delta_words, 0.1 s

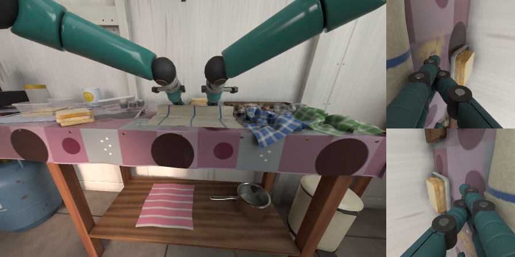R 86 79 591, 8 45 89, -3 89 -45, 0, tips 0 22 143, 12 20 157, -12 18 157. L -60 79 604, 10 45 89, 5 -90 44, 0, tips 0 -21 144, 12 -23 158, -12 -16 156. Base. Head 6 20. Camera 939, 0 34 94, 100 0 0

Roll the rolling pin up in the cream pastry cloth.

R right 1 down 6 away 10 tipaway 0t500515490i500481496m500472491 L right 1 down 7 away 10 tipaway 0t500486490i500511499m500520494 B500500500 E501500
